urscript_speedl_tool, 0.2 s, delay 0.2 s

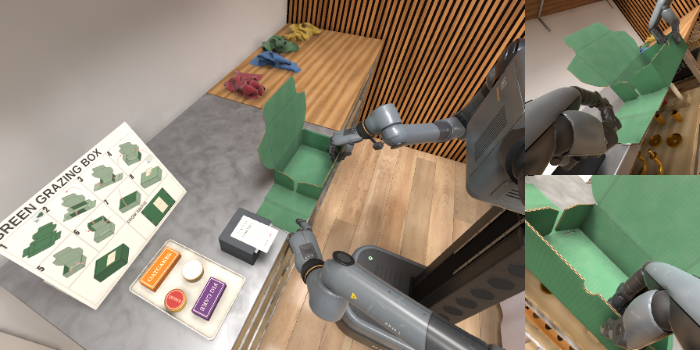R 269 698 702, -1 100 1, -95 -1 32, 0, tips 17 40 123, 24 55 124, 6 52 124, -13 49 121. L 102 700 363, -13 88 45, 22 47 -86, 0, tips 35 -77 94, 30 -110 121, 6 -41 64, -13 -37 60. Base. Camera 1555, 0 75 67, 100 1 0

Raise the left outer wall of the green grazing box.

speedl(in_tool([0.000, 0.000, 0.000, 0.00, 0.00, 0.00]), a=5) # right
rq_move(254) # right
set_thumb([0.000, 0.000, 0.000]) # right
set_index([0.000, 0.000, 0.000]) # right
set_middle([0.000, 0.000, 0.000]) # right
set_ring([0.001, -0.005, 0.000]) # right
speedl(in_tool([0.038, 0.150, 0.169, 0.44, -0.06, -0.11]), a=5) # left
rq_move(255) # left
set_thumb([0.000, 0.000, 0.000]) # left
set_index([0.000, 0.000, 0.000]) # left
set_middle([0.000, 0.000, 0.000]) # left
set_ring([0.000, 0.000, 0.000]) # left
set_base([0.000, 0.000, 0.00])
